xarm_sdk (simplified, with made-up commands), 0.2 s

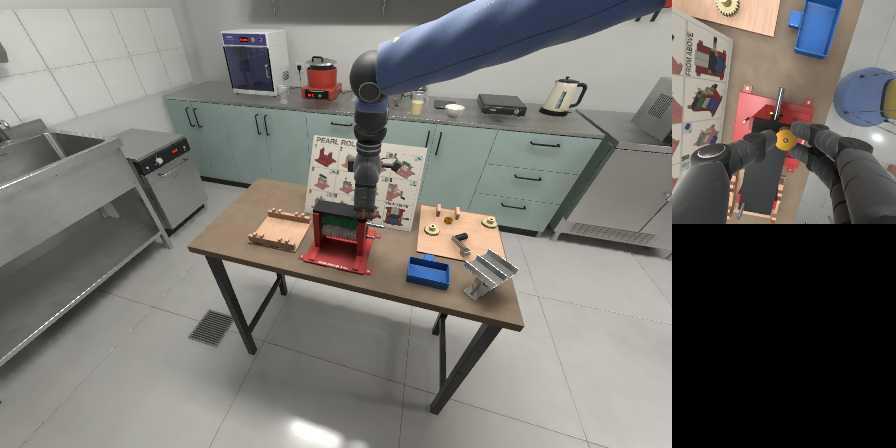R 771 -58 193, 1 0 -100, -100 10 -1, 16, tips 0 -20 176, 15 18 176, -15 19 177. Base. Head 2 39. Camera 145 -1 649, 77 3 -63, 4 -100 0
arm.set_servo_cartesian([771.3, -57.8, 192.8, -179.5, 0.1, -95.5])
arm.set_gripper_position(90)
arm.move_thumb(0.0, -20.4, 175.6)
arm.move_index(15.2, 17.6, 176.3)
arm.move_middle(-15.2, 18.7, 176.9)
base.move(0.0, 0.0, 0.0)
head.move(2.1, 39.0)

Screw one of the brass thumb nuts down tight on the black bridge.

arm.set_servo_cartesian([768.2, -57.3, 192.5, -180.0, 0.0, -120.0])
arm.set_gripper_position(6)
arm.move_thumb(0.0, 5.4, 163.3)
arm.move_index(15.2, 0.9, 169.5)
arm.move_middle(-15.2, 0.8, 170.0)
base.move(-0.1, 0.0, 0.0)
